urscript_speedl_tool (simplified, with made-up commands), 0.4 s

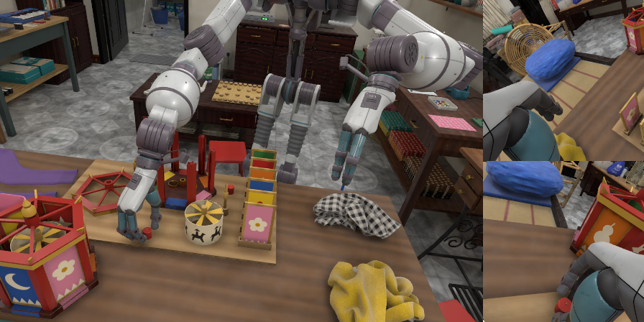R -199 655 640, 19 98 -4, -60 8 -80, 27, tips 21 35 152, 30 83 155, 6 83 155. L 279 392 642, 0 100 0, 44 0 90, 119, tips 22 14 152, 30 -130 154, 6 -130 154. Camera 694, 5 54 84, 100 -8 0

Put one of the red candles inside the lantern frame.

right: speedl(in_tool([0.000, 0.001, 0.000, 0.00, 0.00, 0.00]), a=5)
right: rq_move(195)
right: set_thumb([0.000, 0.000, 0.000])
right: set_index([0.000, 0.000, 0.000])
right: set_middle([0.000, 0.000, 0.000])
left: speedl(in_tool([0.000, 0.000, 0.000, 0.00, 0.00, 0.00]), a=5)
left: rq_move(0)
left: set_thumb([0.000, 0.000, 0.000])
left: set_index([0.000, 0.000, 0.000])
left: set_middle([0.000, 0.000, 0.000])
